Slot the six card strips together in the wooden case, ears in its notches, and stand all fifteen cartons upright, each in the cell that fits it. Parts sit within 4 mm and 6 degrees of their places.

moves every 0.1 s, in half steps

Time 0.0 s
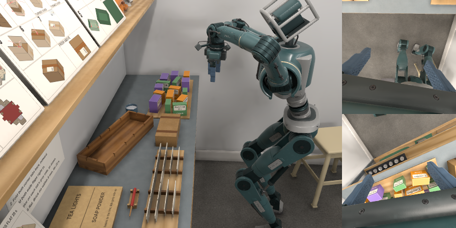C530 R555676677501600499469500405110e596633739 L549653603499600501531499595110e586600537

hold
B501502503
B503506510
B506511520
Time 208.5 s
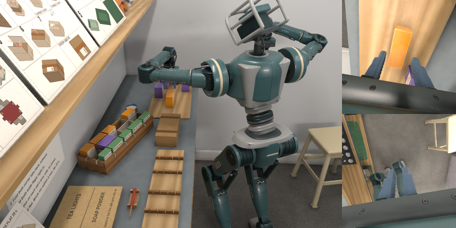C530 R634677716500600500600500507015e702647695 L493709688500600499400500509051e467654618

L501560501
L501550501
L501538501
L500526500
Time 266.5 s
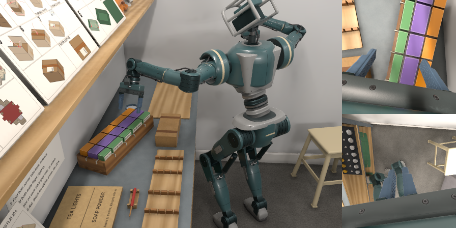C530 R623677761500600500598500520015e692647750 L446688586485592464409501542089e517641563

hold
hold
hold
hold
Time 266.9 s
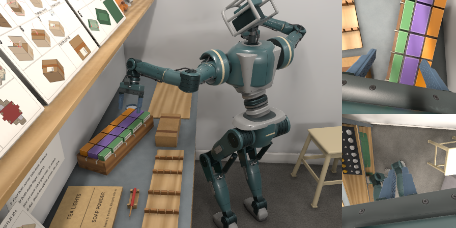C530 R623677761500600500598500520015e692647750 L446688586485592464409501542089e517641563

done
